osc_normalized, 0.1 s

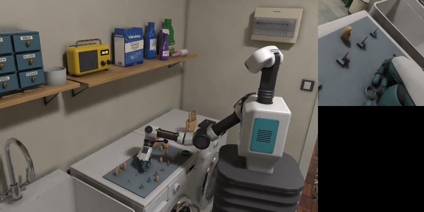R 557 -138 858, -1 0 -100, 15 99 0, 18, tips 17 24 107, 17 69 108, 6 43 74, -10 40 66, -22 39 60. Base. Camera 179 1122 1761, 22 -91 -35, -97 -25 3

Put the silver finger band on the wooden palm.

[-0.001, -0.001, -0.008, 0.000, 0.000, 0.000, 0.73, -0.005, 0.001, -0.006, 0.000, -0.021, -0.004, 0.000, 0.000, -0.008, 0.000, 0.000, -0.007, 0.005, 0.000, -0.007, 0.000, 0.000, 0.000]
